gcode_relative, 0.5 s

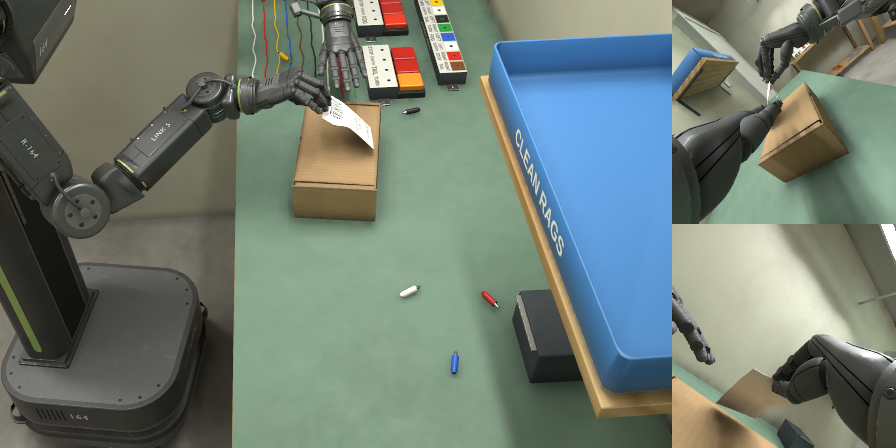R 586 -20 1032, 86 2 -50, 50 1 86, 0, tips 13 33 104, 18 41 105, 4 45 104, -10 41 102, -23 40 92. L 592 140 954, 8 -32 -95, -22 92 -33, 25, tips 47 -87 62, 22 -121 81, 3 -129 86, -15 -122 82, -34 -105 70. Base. Camera 708 -1077 1835, -7 69 -72, 100 9 0

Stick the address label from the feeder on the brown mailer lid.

T1 G91 G1 X-10.6 Y0.4 Z-31.8
T2 G91 G1 X0.0 Y0.0 Z0.0 A0.0 B0.0 C0.0 S25.1
